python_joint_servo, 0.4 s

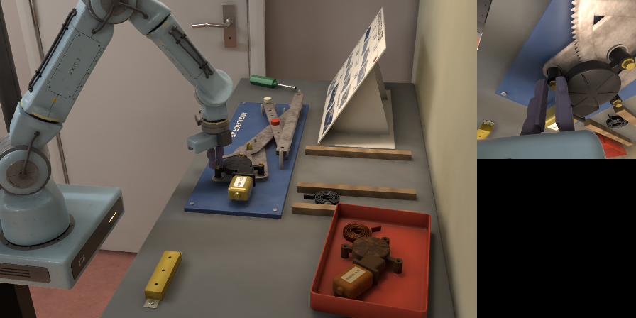R joints -31 30 5 116 -15 40 66, 432 256 56, 0 0 -100, 62 79 0, 12. Torso joints 572. Base. Camera 769 -1007 727, -19 87 -46, 98 20 -4
arm.servo_j([-0.533, 0.525, 0.089, 2.016, -0.257, 0.698, 1.156])
arm.gripper.move(0.012)
torso.move(0.572)
base.move(0.000, 0.000, 0.000)

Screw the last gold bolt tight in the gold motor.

arm.servo_j([-0.404, 0.530, 0.260, 2.029, -0.409, 0.706, 0.630])
